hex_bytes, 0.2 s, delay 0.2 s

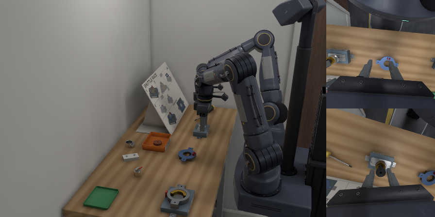R 193 778 1715, 0 100 0, 6 0 -100, 36. L 179 738 1497, 0 100 0, -27 0 -96, 48. Base. Camera 1737, 0 40 92, 100 0 0

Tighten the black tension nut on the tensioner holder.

8028017FD7FC80231AAC3800800800800800800908800800800
